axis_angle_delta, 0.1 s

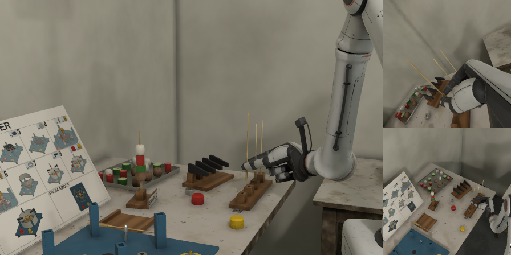R 364 -569 106, 90 -26 -34, -28 -96 -1, 0, tips 21 52 177, 23 81 178, 9 63 93, -14 60 82, -31 58 75. Base. Camera 354 877 522, 12 -97 -21, -99 -12 0

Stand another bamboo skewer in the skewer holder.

position: -0.7 -0.2 -1.1; rotation: 0.62 -0.14 -0.77 2.6; thumb: 0.1 0.8 -0.3; index: 0.1 -0.7 -0.2; middle: 0.0 0.0 0.0; ring: 0.0 -0.1 0.0; little: 0.0 0.0 0.0
base: 0.0 0.0 0.0
